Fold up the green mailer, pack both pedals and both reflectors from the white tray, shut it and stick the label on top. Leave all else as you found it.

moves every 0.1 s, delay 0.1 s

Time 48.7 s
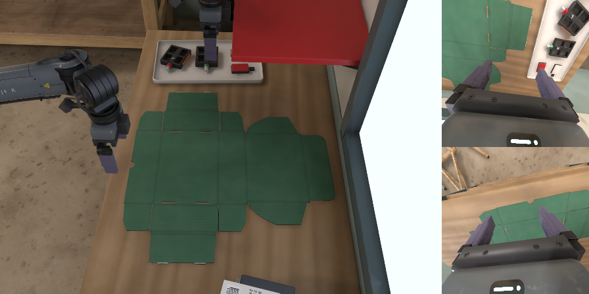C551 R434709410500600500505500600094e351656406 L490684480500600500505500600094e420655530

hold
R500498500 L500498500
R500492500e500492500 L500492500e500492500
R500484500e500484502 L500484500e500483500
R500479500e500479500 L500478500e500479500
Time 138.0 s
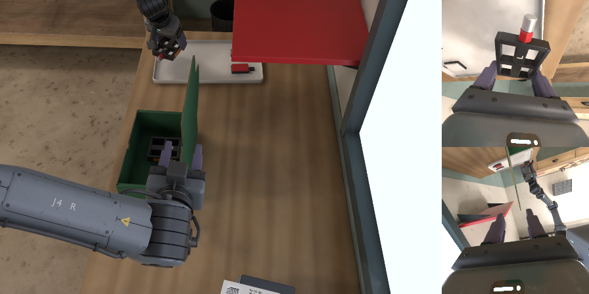C551 R478664378506521598401491508045e415599317 L457720530517591537410500543072e403612563

L505490442500517500500e536509489
L505490441500517500500e535510484
L503491441499517501500e533511479
L504492441499517501500e532512475
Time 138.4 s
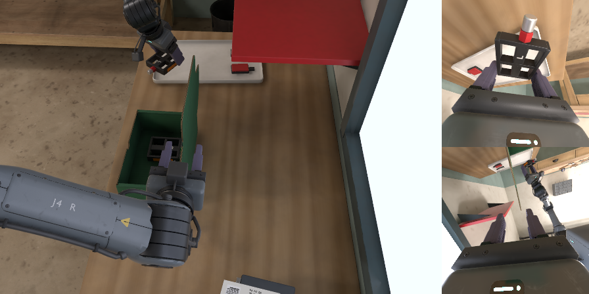C551 R479664378506521598401492508045e415599317 L459715505526591532423500564072e417615559

L505492441500517500500e529513471
L503493440500517500500
L503495440500518500500
L504496440499518500500
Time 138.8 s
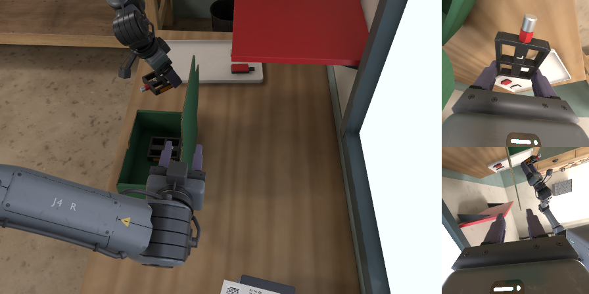C551 R478664378506521598401492508045e415598317 L460711479533591524442500582072e431621546

L504496440499517501500
L503497440500517501500
L503498440500517500500
L504498440499517500500
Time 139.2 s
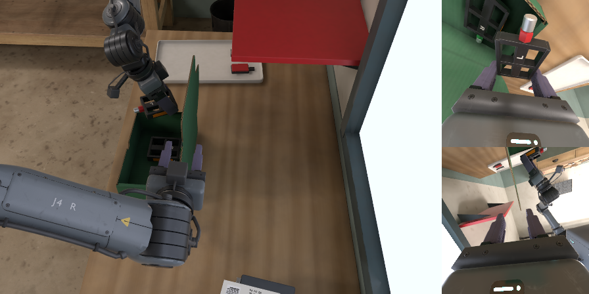C551 R478664378506521598401492508045e415598317 L462710452538591514467500594072e438626528

L503498440499517500500
L503498439500517500500e508503454
L503498439500517500500
L503498444499516501500
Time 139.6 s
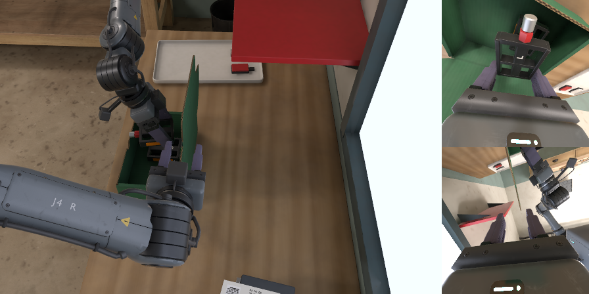C551 R478664378506521598401492508045e415598317 L463709425541591503493500600072e442629508

L501498467500510501500
L500499490500503500500
hold
hold
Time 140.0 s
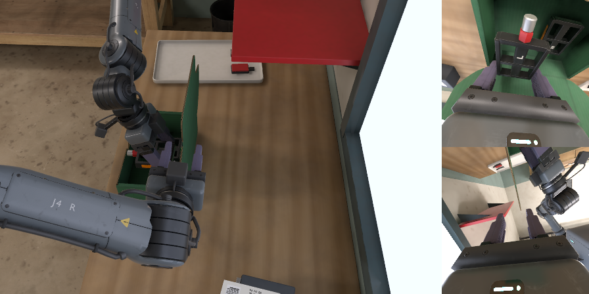C551 R478664378506521598401492508045e415599317 L464709409541591497508500600072e442628496

L500520500
L500542501
L499548501
L500544500
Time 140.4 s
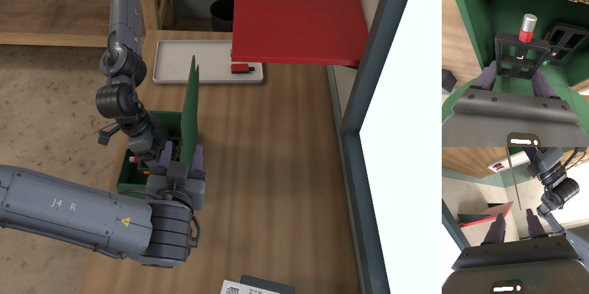C551 R479664378506521598401492508045e415599317 L464718409541591497508500600072e441629492

L500531500
L500516500500500500512e497498488
hold
L500500500
